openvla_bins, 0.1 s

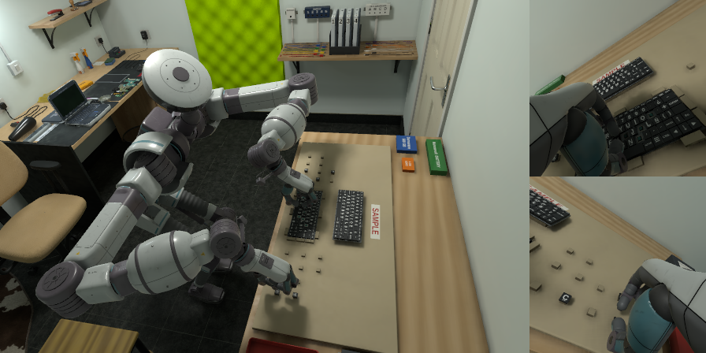R 37 330 1033, 11 75 65, 94 14 -32, 5, tips 24 40 134, 26 77 136, 9 55 93. L 132 106 1271, 11 75 65, -98 -1 19, 0, tips 24 -43 134, 27 -72 136, 9 -55 79. Camera 964, -11 -75 -65

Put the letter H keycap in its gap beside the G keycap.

129 131 129 128 128 128 11 128 128 128 128 128 128 128 128 128 127 135 126 128 128 128 0 128 128 128 128 128 128 128 128 128
